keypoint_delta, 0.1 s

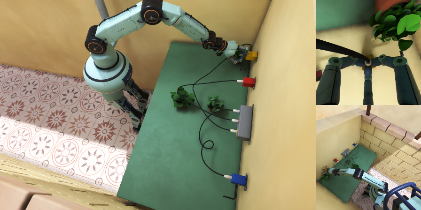R 381 891 781, 85 52 -6, 42 -62 66, 9, tips 0 -15 132, 13 6 132, -7 3 129. Base. Camera 1043, -13 87 48, 99 15 0

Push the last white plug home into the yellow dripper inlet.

R502499500505494506497506494t500501499i498498499m501500500 B500500500
